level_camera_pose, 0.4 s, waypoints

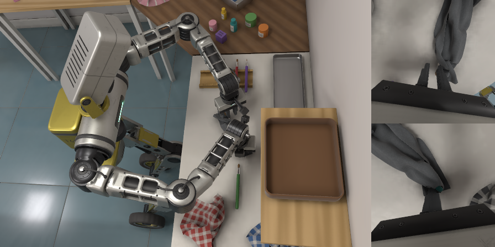R 4 1208 484, 4 100 1, 99 -3 -11, 0. L -22 1187 653, 0 100 0, -93 0 -37, 19. Base. Camera 1222, -15 88 46, 98 17 0
R501802371504600501599497489000 L495797413500600500407500463019 B500500500

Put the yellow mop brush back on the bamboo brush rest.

R501803371503600500599497489002 L494799413500600500407500463019
